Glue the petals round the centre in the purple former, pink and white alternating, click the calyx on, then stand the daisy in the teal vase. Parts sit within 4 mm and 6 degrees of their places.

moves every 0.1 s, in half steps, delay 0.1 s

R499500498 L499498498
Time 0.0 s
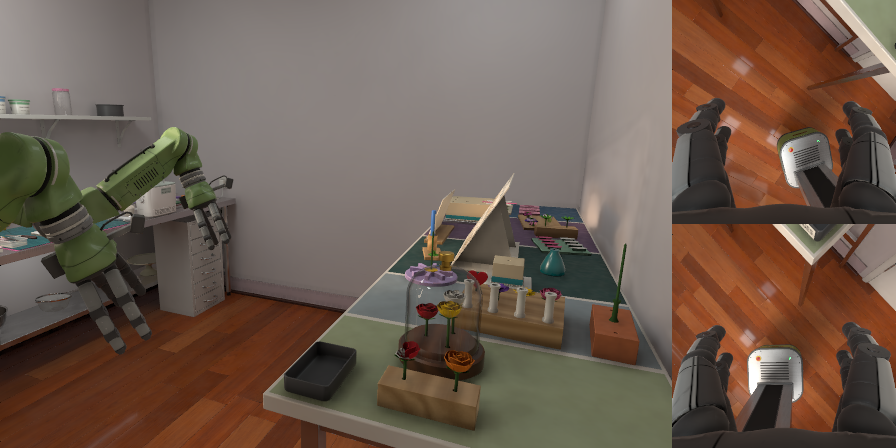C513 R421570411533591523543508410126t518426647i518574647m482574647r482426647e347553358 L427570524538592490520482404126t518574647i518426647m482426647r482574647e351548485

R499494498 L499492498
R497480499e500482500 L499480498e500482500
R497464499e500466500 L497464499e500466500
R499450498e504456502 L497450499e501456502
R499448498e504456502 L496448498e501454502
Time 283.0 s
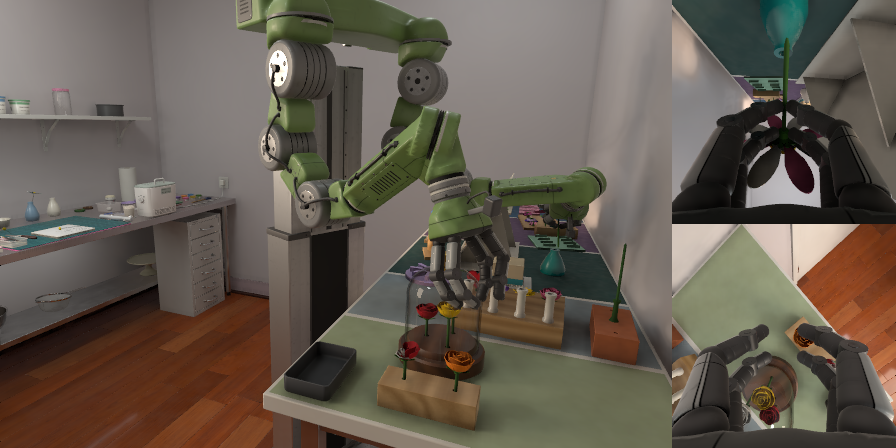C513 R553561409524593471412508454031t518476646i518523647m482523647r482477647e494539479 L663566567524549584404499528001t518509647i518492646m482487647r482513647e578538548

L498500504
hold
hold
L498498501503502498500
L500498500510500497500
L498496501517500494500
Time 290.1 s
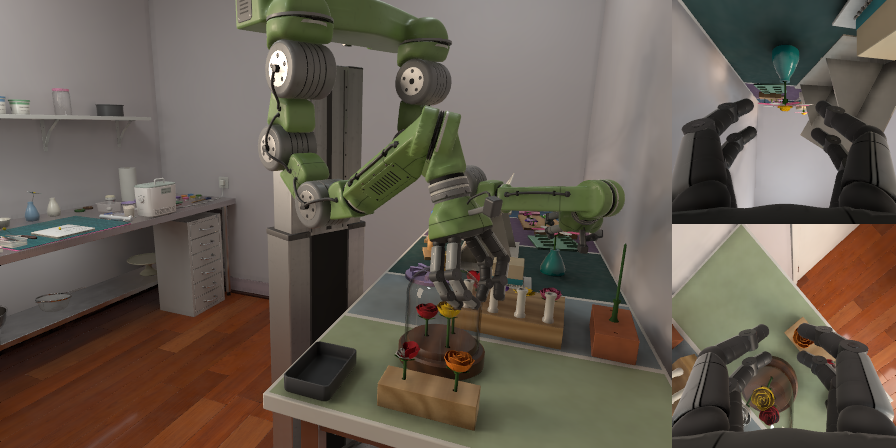C513 R553561408524593471412508454031t518476646i518523647m482523647r482477647e494539479 L655565536525549583404501528069t518543647i518458647m482458647r482543647e582536536

L497480495
hold
hold
hold
hold
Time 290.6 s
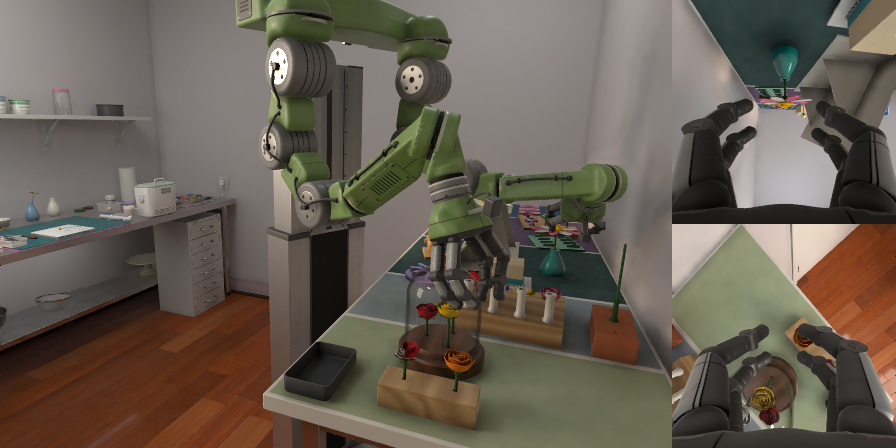C513 R554561408524593471412508454031t518476646i518523647m482523647r482477647e494539479 L654562535524553581404500528070t518543647i518457647m482458647r482543647e582532535

L498498501
hold
hold
hold
hold
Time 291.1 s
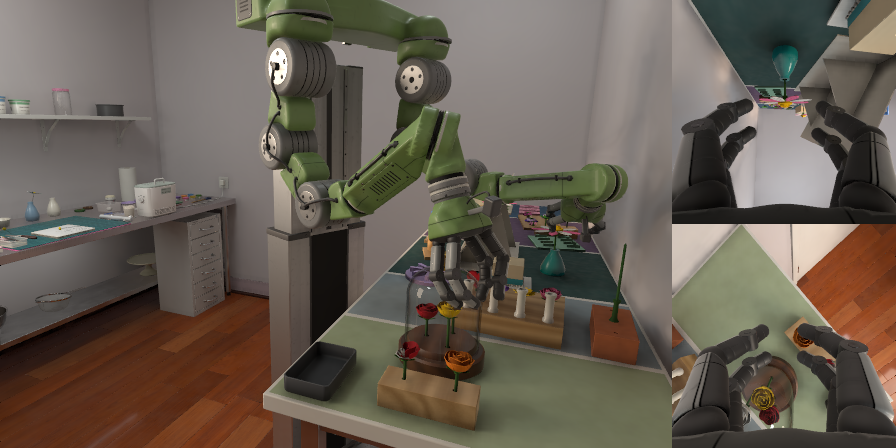C513 R553561408524593471412508454031t518476646i518523647m482523647r482477647e494539479 L654561534524553582404500528070t518543647i518457647m482458647r482543647e582532535

hold
hold
hold
hold
hold
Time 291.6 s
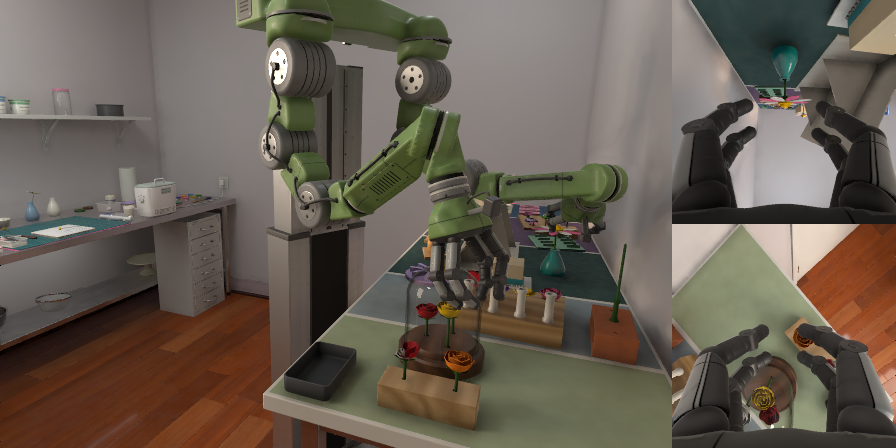C513 R553561408524593471412508454031t518476646i518523647m482523647r482477647e494539479 L654561534524553582404500528070t518543647i518457647m482458647r482543647e582532535

done
